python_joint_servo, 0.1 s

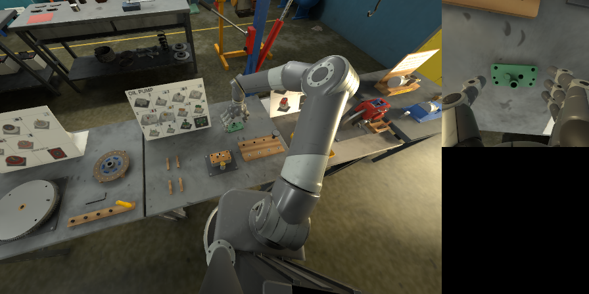R joints 17 52 46 96 -62 62 -88, 619 160 51, 0 0 -100, -48 88 0, 122, tips 0 -74 176, 30 71 178, 0 71 178, -30 72 178. Torso joints 759. Base. Head 8 60. Camera 6 166 791, 50 7 -87, 14 -99 0
arm.servo_j([0.290, 0.902, 0.805, 1.671, -1.076, 1.082, -1.542])
arm.gripper.move(0.122)
arm.move_thumb(0.000, -0.074, 0.176)
arm.move_index(0.030, 0.071, 0.178)
arm.move_middle(0.000, 0.071, 0.178)
arm.move_ring(-0.030, 0.072, 0.178)
torso.move(0.759)
base.move(0.000, 0.000, 0.000)
head.move(0.139, 1.047)

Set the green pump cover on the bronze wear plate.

arm.servo_j([0.282, 0.918, 0.791, 1.676, -1.084, 1.056, -1.522])
arm.move_thumb(0.000, -0.074, 0.175)
arm.move_middle(0.000, 0.072, 0.178)
arm.move_ring(-0.030, 0.071, 0.177)
head.move(0.139, 1.045)
